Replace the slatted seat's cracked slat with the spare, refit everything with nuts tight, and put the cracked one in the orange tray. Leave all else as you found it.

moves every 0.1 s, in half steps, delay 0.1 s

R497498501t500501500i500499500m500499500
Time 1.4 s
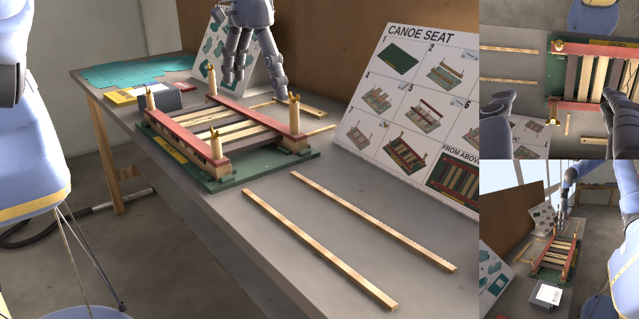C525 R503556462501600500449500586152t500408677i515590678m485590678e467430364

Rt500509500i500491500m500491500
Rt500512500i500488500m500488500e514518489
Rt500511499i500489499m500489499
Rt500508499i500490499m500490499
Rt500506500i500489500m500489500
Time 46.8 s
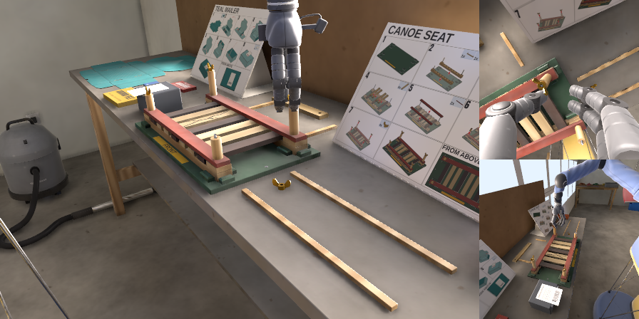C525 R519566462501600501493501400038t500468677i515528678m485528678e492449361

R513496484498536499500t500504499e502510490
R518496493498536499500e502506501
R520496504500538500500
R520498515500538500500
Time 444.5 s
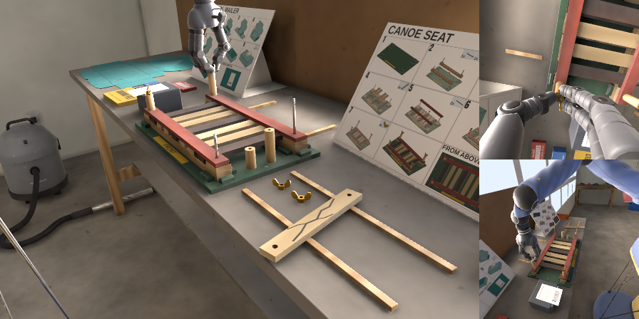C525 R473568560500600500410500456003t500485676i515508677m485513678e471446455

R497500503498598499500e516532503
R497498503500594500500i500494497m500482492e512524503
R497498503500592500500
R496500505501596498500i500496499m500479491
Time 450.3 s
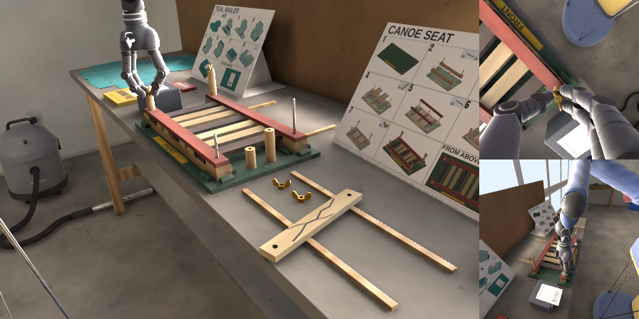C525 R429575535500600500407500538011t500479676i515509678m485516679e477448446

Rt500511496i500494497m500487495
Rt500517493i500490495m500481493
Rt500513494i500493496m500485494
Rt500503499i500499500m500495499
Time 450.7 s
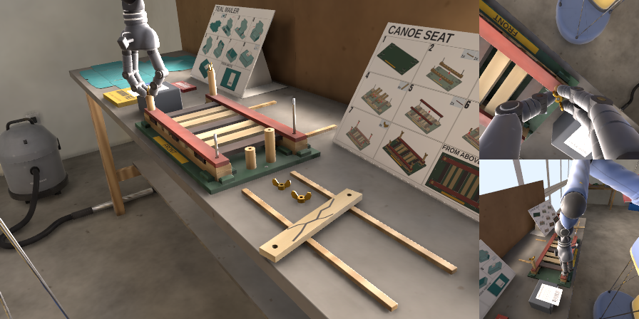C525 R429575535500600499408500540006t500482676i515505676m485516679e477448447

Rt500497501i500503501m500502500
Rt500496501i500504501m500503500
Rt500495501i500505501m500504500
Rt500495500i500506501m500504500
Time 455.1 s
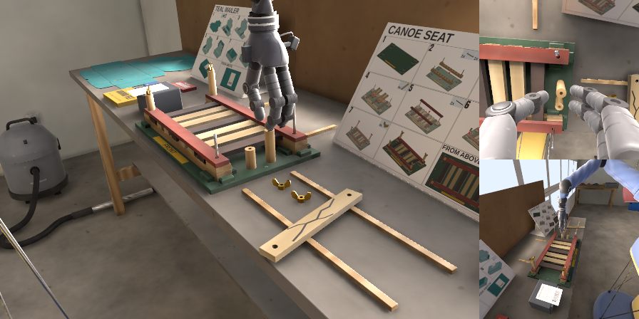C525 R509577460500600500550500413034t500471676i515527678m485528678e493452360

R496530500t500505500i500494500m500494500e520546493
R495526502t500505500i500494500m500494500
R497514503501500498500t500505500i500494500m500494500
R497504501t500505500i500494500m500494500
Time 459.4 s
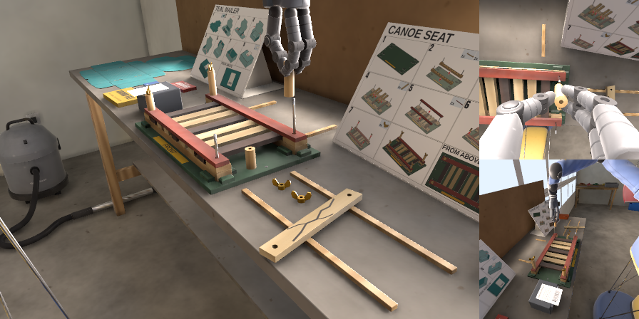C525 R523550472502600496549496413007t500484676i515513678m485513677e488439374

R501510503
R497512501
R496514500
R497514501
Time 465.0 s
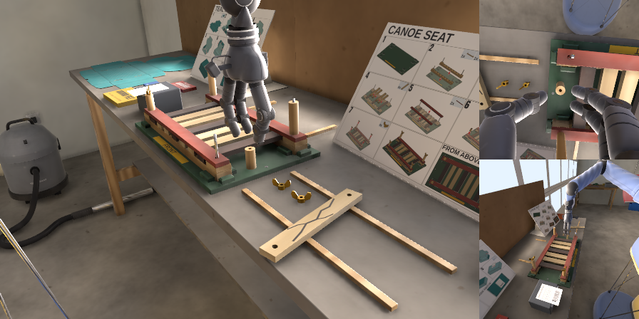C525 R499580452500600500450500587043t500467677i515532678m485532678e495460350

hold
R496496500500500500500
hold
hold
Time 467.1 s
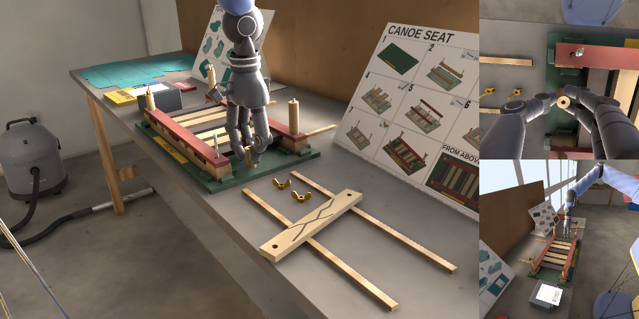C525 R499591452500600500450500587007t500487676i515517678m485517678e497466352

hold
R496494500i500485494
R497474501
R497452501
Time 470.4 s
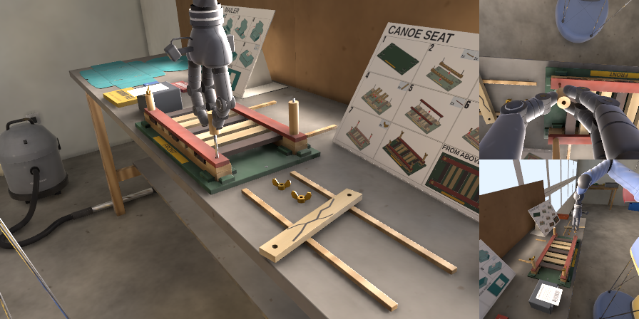C525 R482569445497600505450494586007t500488676i515517678m485517678e489458336

hold
R497500501
hold
Rt500516493i500484494m500485494
hold
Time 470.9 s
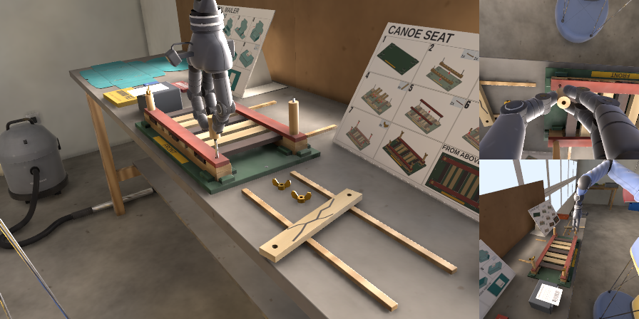C525 R482570445497600505450494586007t500487676i515516678m485517678e489458336

hold
R497516501
R497534501
R497542501e511522505
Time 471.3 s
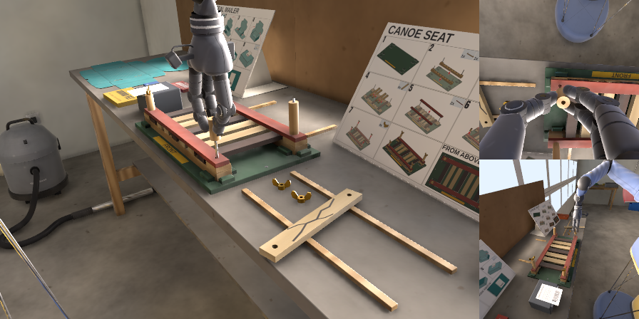C525 R482572445497600505450494586007t500487676i515516678m485517677e490459336

R497538501e509518504
R496530500
R496522500
hold
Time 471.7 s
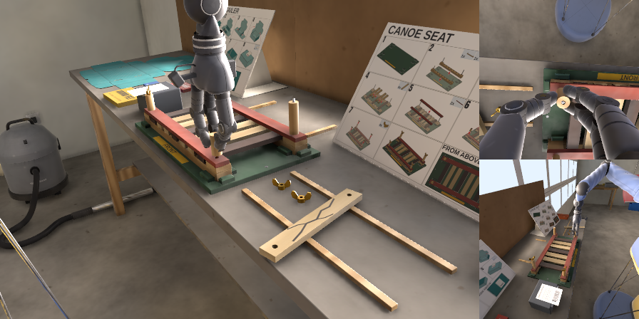C525 R482580445497600505450494586007t500487676i515516678m485517677e492463338

hold
hold
R497498501
Rt500513495i500489496m500489496
Rt500504499i500496499m500496499
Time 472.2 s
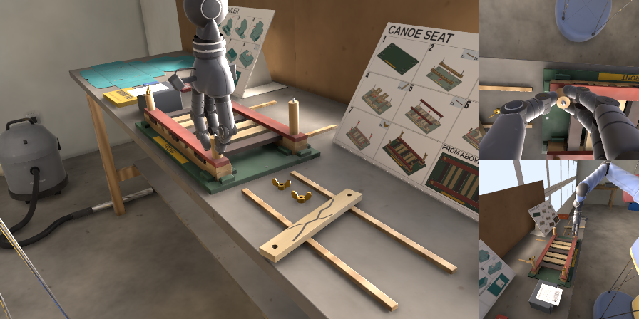C525 R482581445497600505450494586007t500487676i515516678m485517677e492464338

Rt500499500i500501500m500501500
Rt500498500i500502500m500502500
Rt500497500i500503500m500503500
Rt500497500i500504500m500504500
Rt500489499i500510500m500510500
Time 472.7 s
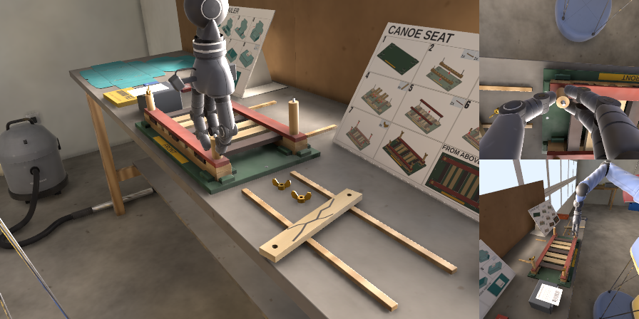C525 R482581445497600505450494586013t500483677i515519678m485520678e492464338

Ri500507500m500507500
R497492501t500493500i500503500m500503500
R497470501498500499500m500499500
R497446501498498499500
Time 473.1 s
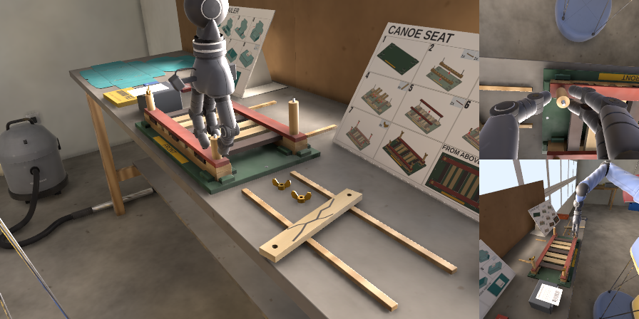C525 R482580445497600505450494586030t500474676i515526678m485527678e492463338

R503438499496490498500e484466491
R511446496496478498500
R527466492496452498500
R540486489498430499500e495496491
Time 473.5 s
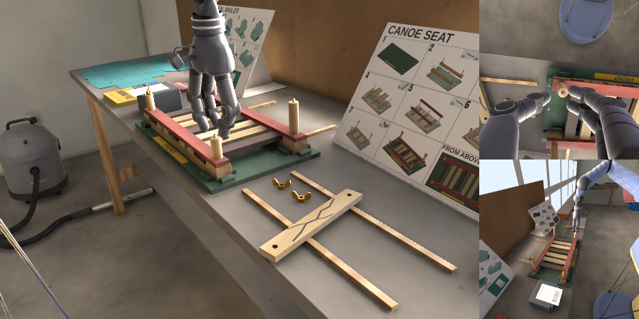C525 R483570444498600503444496582030t500473677i515525678m485525678e489457337

R548498484498418499500e495498491
R548498484499416497500e496498489
R547496483500414496500e497500492
R546496485500414496500e497498492
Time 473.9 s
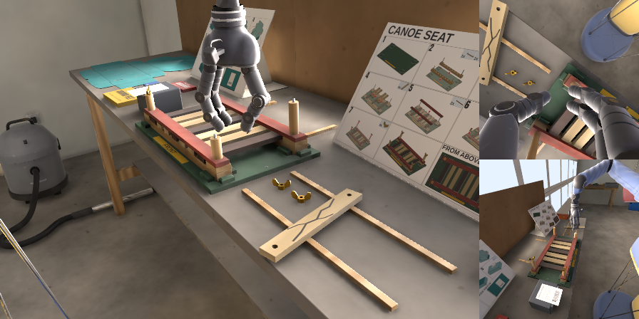C525 R494569441497600501406497534030t500473677i515525678m485525678e488456335

R546498485500414496500e497500492
R548500486501416498500e497500492
R544504484501420498500e498502490
R534514486501436498500
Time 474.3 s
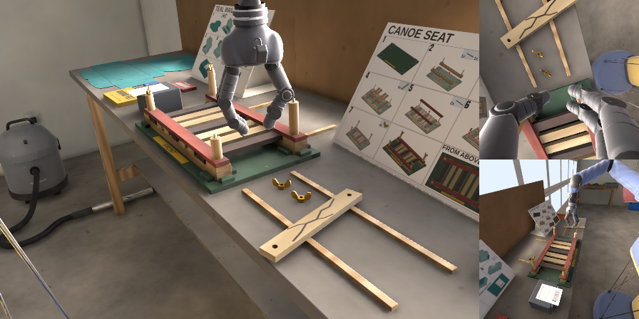C525 R503569438498600500402499481030t500473677i515525678m485525678e487455334

R518536493499460497500
R507556499499482497500
R500570500501494498500
R498568499e515538504
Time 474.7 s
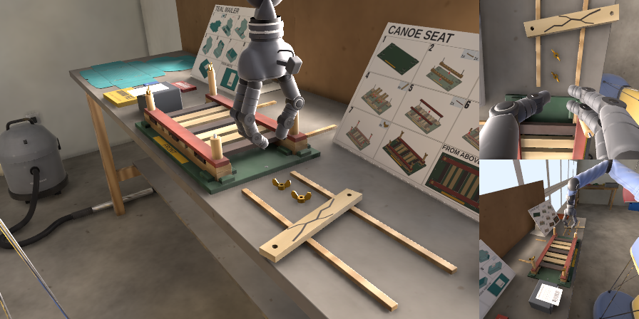C525 R508578436499600500413499450030t500473677i515525678m485525678e490460335

R496562498e514532508
R496546500e510524507
R496520500
hold
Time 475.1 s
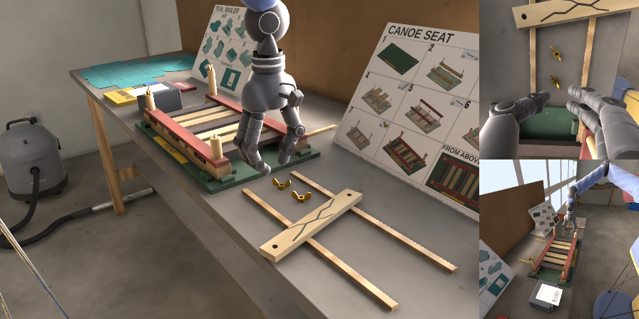C525 R508590436499600500413499450029t500473677i515525678m485525678e492464337

hold
hold
hold
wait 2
R499514502500508500500t500506500i500495500m500496500
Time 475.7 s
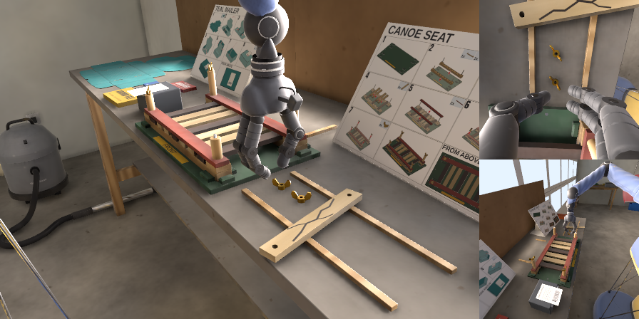C525 R508590435500600500413500450029t500473677i515525678m485525678e492464336

R501532503498516499500
R499540502498514499500t500506500i500495500m500496500
R497534501500508500500t500506500i500495500m500496500e512536498
R498520499t500505500i500495500m500496500e508532491
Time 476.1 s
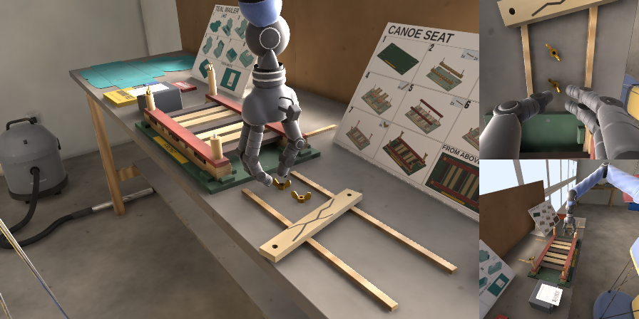C525 R509597436500600499409499458019t500480677i515520678m485521678e494469338

Rt500506500i500495500m500496500
Rt500505500i500495500m500496500
Rt500505500i500495500m500496500
Rt500505500i500495500m500496500
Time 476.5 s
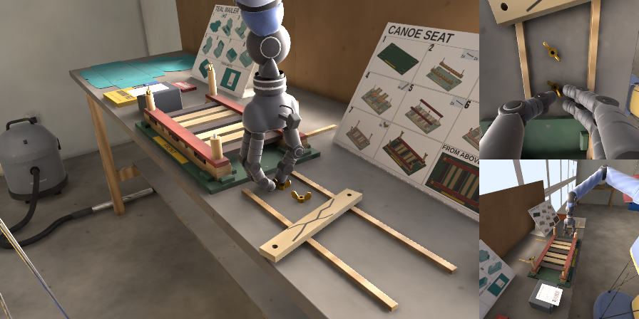C525 R509598436500600500409500458007t500486677i515514678m485517678e495471337

Rt500505500i500495500m500496500
R496500500i500495500m500496500
Rt500503500i500496500m500496500
Ri500499500m500495500
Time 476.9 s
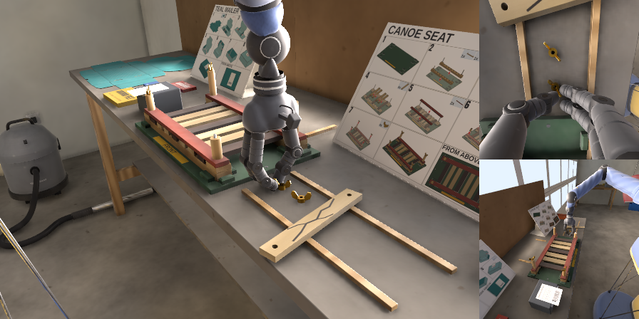C525 R509598436500600500409500458000t500490677i515509679m485512678e495471337

Rt500501499m500495500
Rt500505498i500495498m500498499
Rt500512495i500489496m500495497
Rt500518491i500485493m500490494
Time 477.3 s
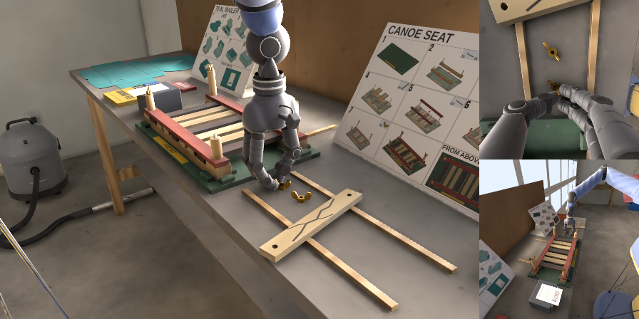C525 R509598436500600500409500458000t500491676i515508678m485507677e495471337

Rt500517491i500484493m500490495
Ri500483493m500490496
R497494501i500483492m500491496
R497476501
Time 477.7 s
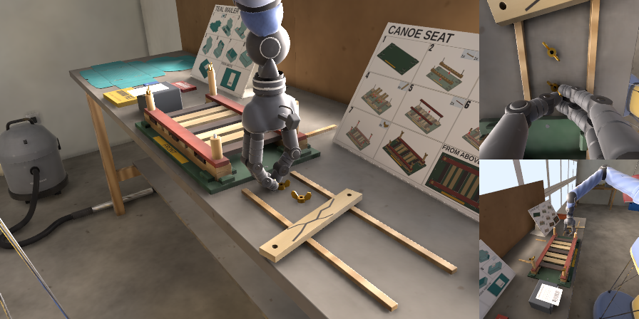C525 R509598436499600500409499458000t500494675i515508678m485505676e495471337

R494454504
R480428515
R465414526e488458508
R449406537500502500500e486448518
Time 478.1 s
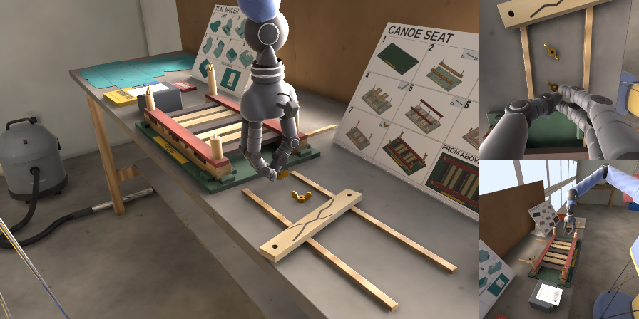C525 R507591437500600500409500458000t500494675i515508678m485505676e493468336

R441406542498504499500
R428414550500504500500
R422428555499504502500
R416448558499504502500e499460554
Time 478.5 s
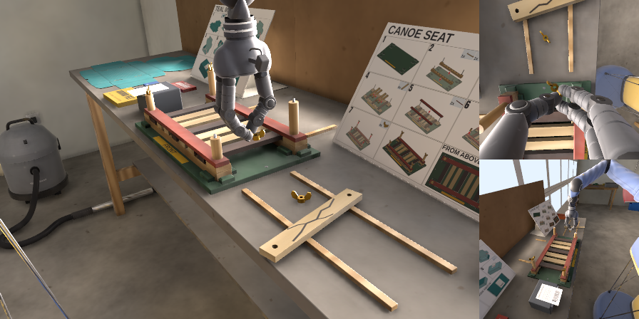C525 R493570447501600501408501461000t500494675i515508678m485505676e490454344

R416466559499504502500e501464559
R428482552499504502500
R445496537
R467516521
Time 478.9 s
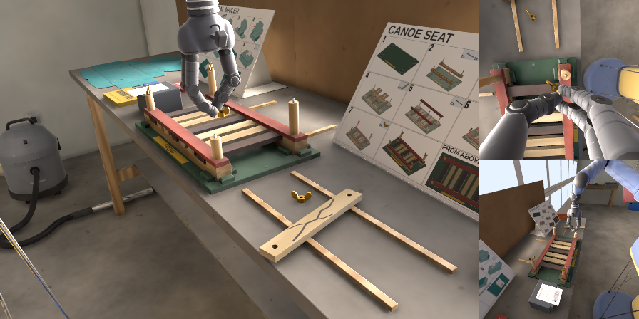C525 R478564457500600499407500463000t500495675i515507678m485505676e490448356

R483528510
R492520503
R495506502
hold
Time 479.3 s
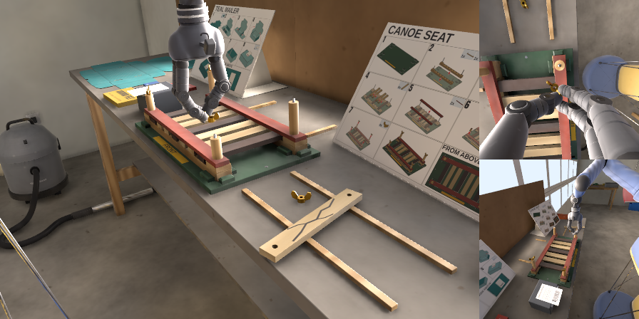C525 R475569459500600500407499463000t500495675i515507678m485505676e492450358

hold
hold
hold
Rt500514493i500482491
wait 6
R502498481496502498500
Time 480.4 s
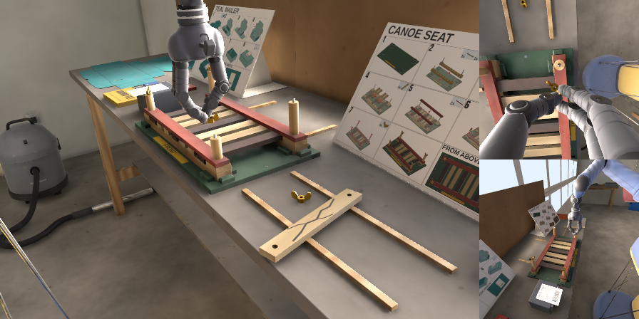C525 R475569459499600500407499463000t500495675i515507678m485505676e492450358

R508498462494502499500e495500476
R509498454493500501500e493500471
R507498459493500501500
R502500475
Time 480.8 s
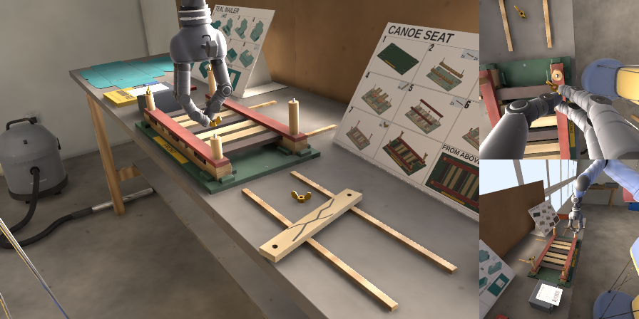C525 R477569452499600496407498464000t500495675i515507678m485505676e491450353

R499502491496500500500
R497506501
R497508503
R496510500
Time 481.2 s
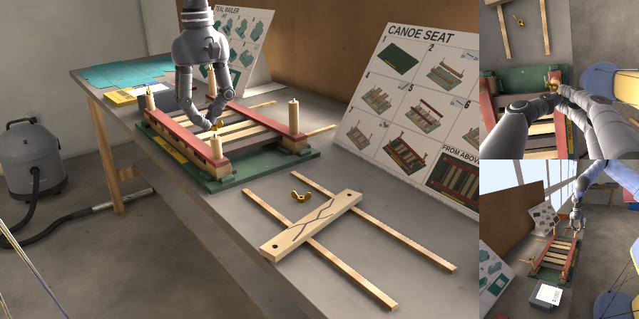C525 R477570450499600494407496464000t500495675i515507678m485505676e491450354

R496508500
R497508501
R497508501
R497506501
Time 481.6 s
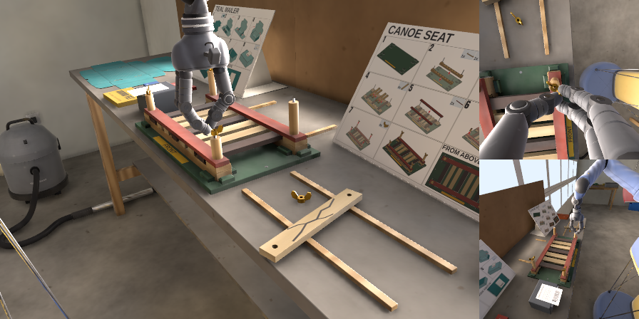C525 R477572450499600494407496464000t500495675i515507678m485505676e492452354

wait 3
Rt500513494i500482491
hold
hold
R500500504500522500500
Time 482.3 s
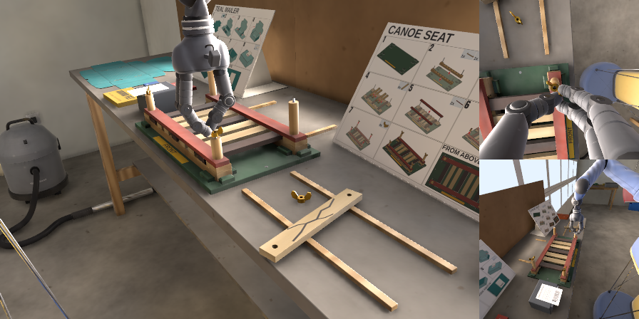C525 R477573450499600493407496464000t500494675i515507678m485505676e492452355

R504500506501548498500e503510493
R509500508501576498500
R514500508500594500500e505522483
R515500504500602500500e506528476
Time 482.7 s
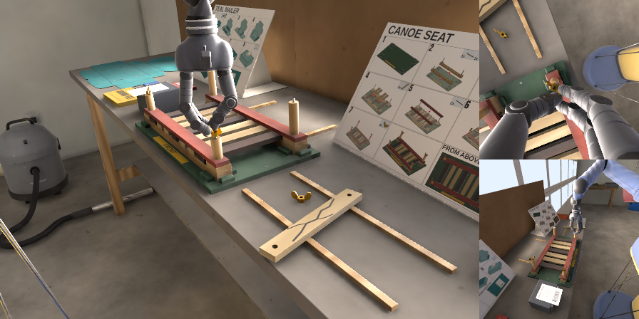C525 R479573451496600495401497512000t500495675i515507678m485505676e493454353

R516500503500604500500e504526471
R516500498501604498500e502526466
R515500496501604498500e501526463
R512500492500594500500e501526463
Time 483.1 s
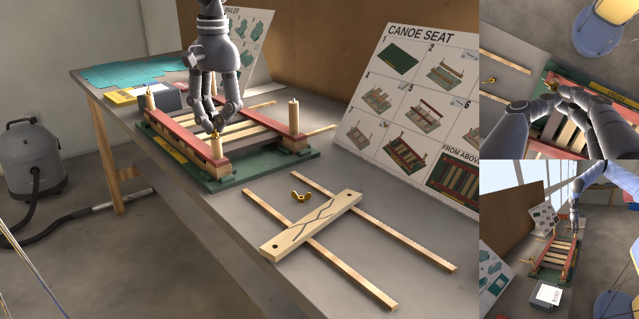C525 R483573451494600499434497575000t500495675i515507678m485505676e493458348

R509500493500580500500e501522468
R504500495500550500500i500481490
hold
hold
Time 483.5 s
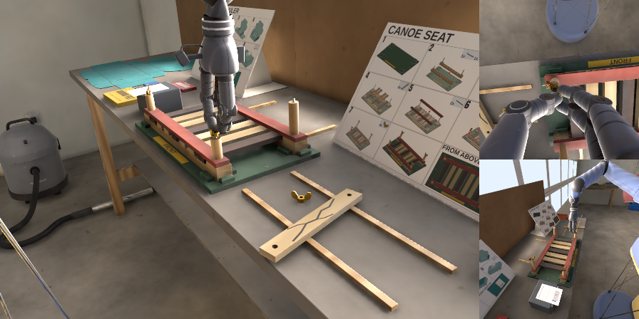C525 R484573450493600502467496594000t500495675i515507678m485505676e493461344

hold
Rt500507497i500490496m500496498
Rt500501500i500500501m500499500
Rt500498500i500501500m500501500
Rt500497500i500503500m500503500
Rt500496500i500503499m500504500
Rt500490501i500508500m500509501
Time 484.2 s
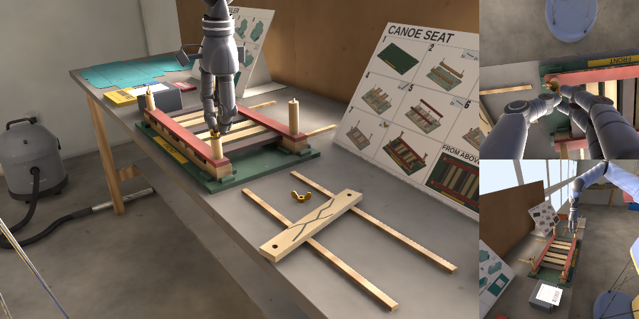C525 R484573450493600502467496594000t500493675i515510678m485507676e493461344

Rt500480501i500516499m500518501
Rt500476500i500520499m500518501
Rt500482500i500513500m500513501
R496496500499500497500t500494501i500505501
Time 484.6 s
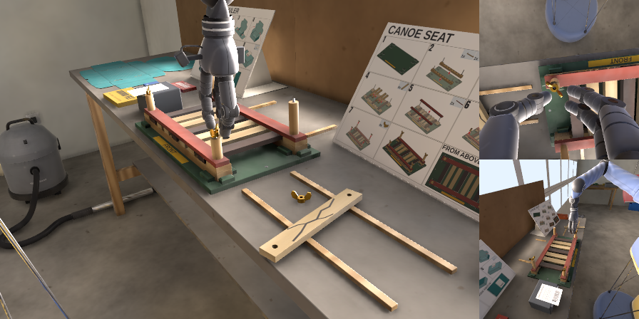C525 R484573450494600502467496594036t500469676i515528677m485526677e493461344

R492494499499500493500t500501501e494486504
R486492496497498488500e492472509
R478492490498488488500t500502500e485462504
R469494487500478496500e487474494
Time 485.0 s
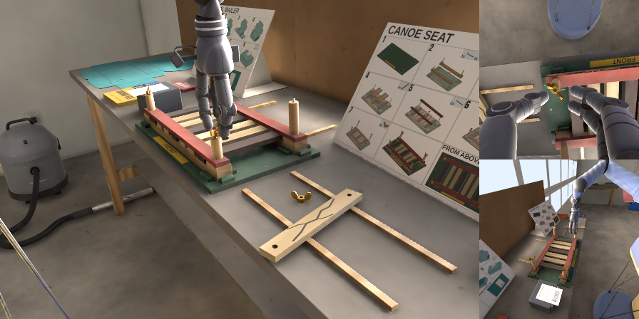C525 R483573449499600500465499594036t500469677i515529678m485528678e492458346

R463496490500470500500e492488494
R460498498500468500500
R460500507500470500500
R461498514500470500500
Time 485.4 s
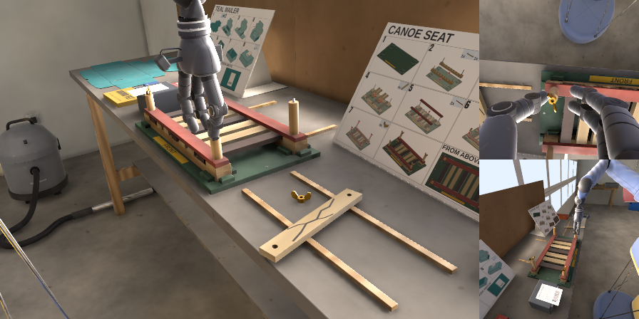C525 R475573448501600500444500583037t500469677i515529678m485528678e490453347

R469498521500470500500
R478498525499470502500
R491498527499470502500t500504499e504494526
R500496526500468500500
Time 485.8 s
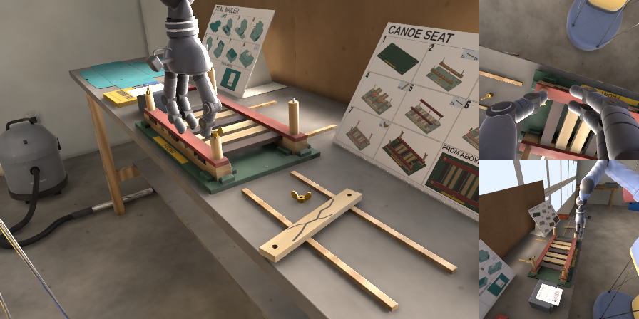C525 R471573452500600500428500569038t500468677i515529678m485528678e491451353

R510496522500468500500t500504499
R518498514500470500500
R524498504502470501500
R527498494502468501500
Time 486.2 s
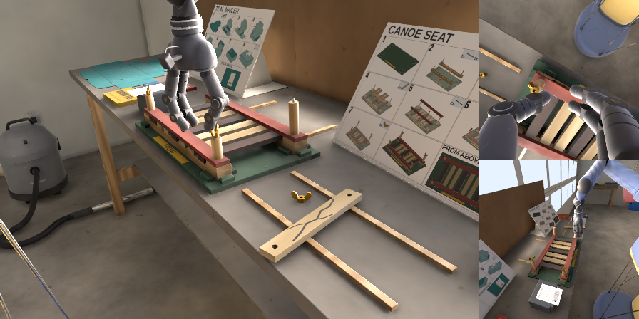C525 R473573455500600500416500554032t500474676i515529678m485528678e492450356

R525498482500468500500t500497501
R520498474501470498500t500495502e493504466
R512498466501470498500
R503498462500470500500t500494502
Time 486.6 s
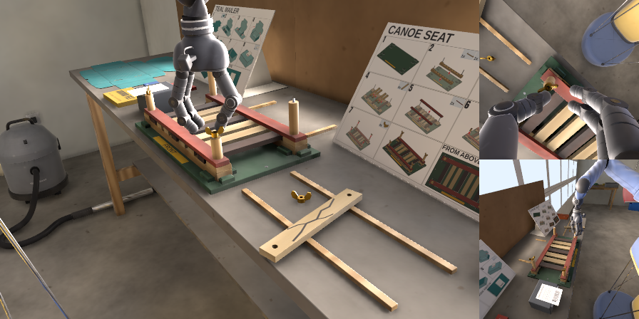C525 R478573450500600500405500530033t500472677i515529678m485528678e490451349

R493498460500470500500
R485498463500470500500t500497500
R476498470498470499500
R470498478498470499500e493498482
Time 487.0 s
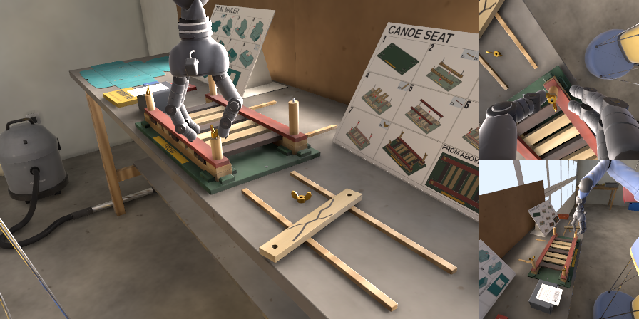C525 R476573443500600500400500509039t500466678i515529678m485528678e489453342

R465496489500470500500t500502499e493494491
R466496498500470500500t500504499
R471498507500470500500t500505499
R478498516500470500500t500507499
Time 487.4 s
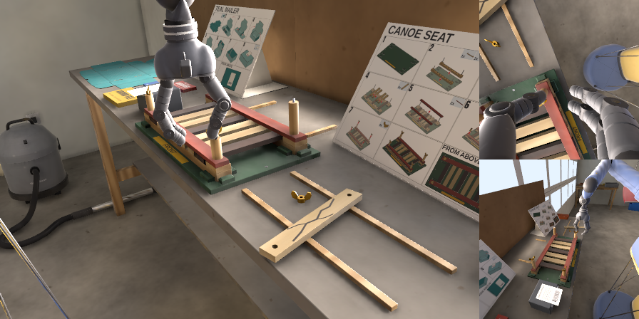C525 R471573441501600500401501489040t500466677i515529678m485528678e488451341

R488498523499470502500t500506499
R497498527499468502500t500504499
R509500525500468500500
R517500522500468500500
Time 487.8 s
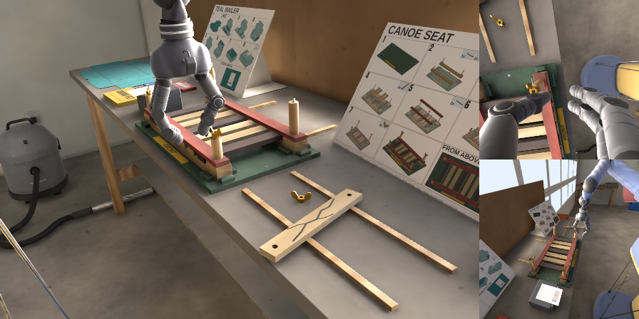C525 R469573445500600500405500468032t500474676i515529678m485528678e489450346

R525498513500470500500t500497501e508520497
R531498505500470500500t500496501e506520487
R533498495502470501500t500495501e500516476
R530498485500470500500t500494501
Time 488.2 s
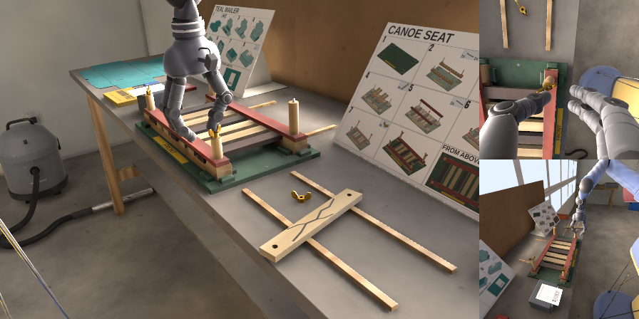C525 R476573447500600500416500445032t500473676i515529678m485528678e490452346

R526498476501470498500t500495501
R520498469501470498500t500496501
R511498465500470500500
R502498464500470500500
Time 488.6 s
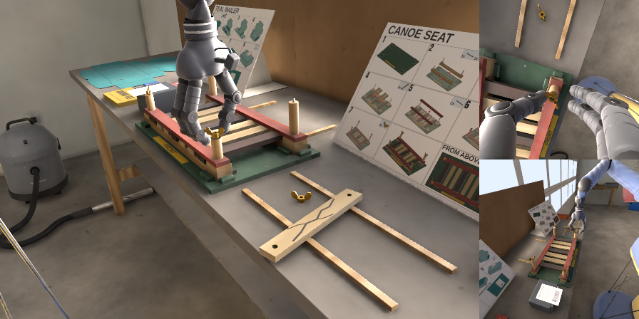C525 R480573441500600500431500428039t500467677i515529678m485528678e489455339

R492498468498470499500t500502500
R483496473499470497500t500503500e490502472
R477496483500470500500t500505500e491498481
R473498491500470500500t500506499
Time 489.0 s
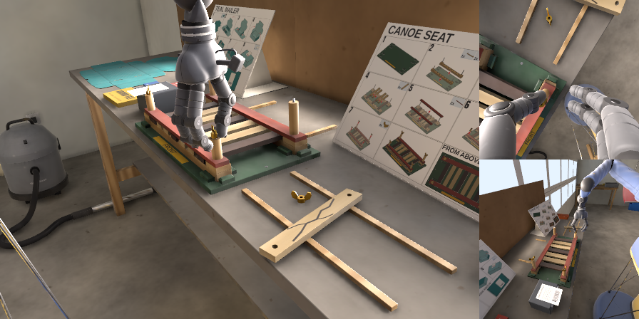C525 R479573435501600500448501415039t500466678i515529678m485528678e486455333

R471500503500470500500t500506499
R470500513500468500500
R481498524499468502500t500503499
R490496528499468502500
